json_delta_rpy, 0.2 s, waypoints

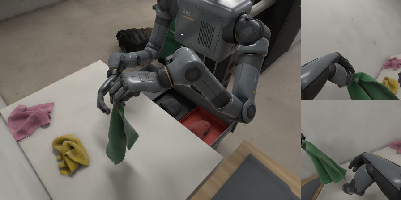R 591 -15 297, 20 89 -40, 97 -22 0, 48, tips 17 14 124, 26 79 124, 6 79 124, -15 79 121. L 643 113 479, 48 -30 -82, -70 43 -57, 0, tips 18 -45 121, 25 -61 125, 6 -58 125, -13 -53 121. Base. Camera 872 490 953, -46 -49 -74, -73 69 0

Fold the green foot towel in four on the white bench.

{"right": {"position": {"x": 8.3, "y": 13.7, "z": 7.0}, "rotation": {"roll": 5.0, "pitch": -1.3, "yaw": -5.9}, "thumb": {"thumb_x": 0.0, "thumb_y": -0.3, "thumb_z": 0.0}, "index": {"index_x": 0.1, "index_y": -0.2, "index_z": 0.0}, "middle": {"middle_x": 0.0, "middle_y": 0.8, "middle_z": 0.9}, "ring": {"ring_x": 0.0, "ring_y": -1.0, "ring_z": 0.0}}, "left": {"position": {"x": 0.0, "y": 0.0, "z": -0.1}, "thumb": {"thumb_x": 2.4, "thumb_y": -21.4, "thumb_z": -11.3}, "index": {"index_x": -2.0, "index_y": 20.2, "index_z": -8.2}, "middle": {"middle_x": 0.0, "middle_y": 8.8, "middle_z": -4.3}, "ring": {"ring_x": -0.2, "ring_y": -0.8, "ring_z": 0.0}}, "base": {"forward": 0.6, "left": 0.0, "turn_left": -0.1}}
